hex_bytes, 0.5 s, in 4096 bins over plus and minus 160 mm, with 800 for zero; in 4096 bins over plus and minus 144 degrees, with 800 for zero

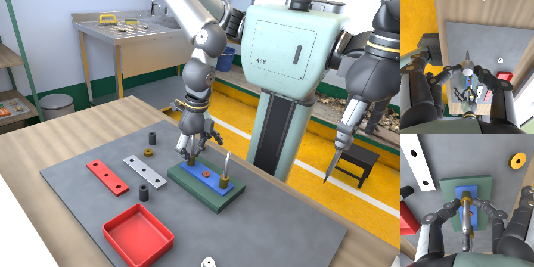R 16 448 587, 0 100 0, 68 0 74, 19, tips 0 -21 144, 23 98 133, 0 16 146, -23 98 133. L 283 237 391, -1 100 0, -68 -1 -73, 20, tips 0 21 145, 23 -78 145, 0 -17 146, -23 -78 145. Base. Camera 532, 5 54 84, 100 -8 0

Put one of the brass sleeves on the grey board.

8077FB3C1800800800F8A80081180580077D85880080080080077D8588007FC7FE800800800F53800800800800800800800800800800800800800800800
